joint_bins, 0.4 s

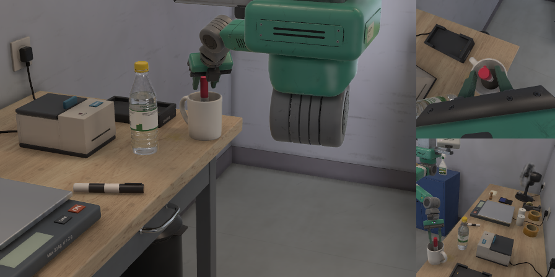R joints 85 94 -99 63 74 -51 -141, 458 -627 154, 39 -50 -77, -79 -62 0, 41. Torso joints 299. Camera -265 1061 723, 36 -86 -37, -92 -39 -1

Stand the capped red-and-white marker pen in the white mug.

136 137 127 144 131 124 136 106 129
